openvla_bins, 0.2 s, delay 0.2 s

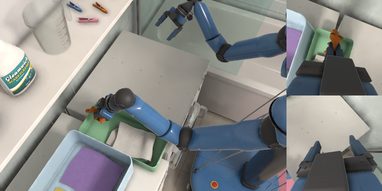R 107 -336 1385, -64 62 45, -56 -78 29, 94. L -191 74 1135, -55 28 79, 30 -81 50, 10. Base. Camera 1995, 0 -53 -85

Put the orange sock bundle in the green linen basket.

128 128 128 128 128 128 255 130 141 146 125 134 124 15 128 128 128
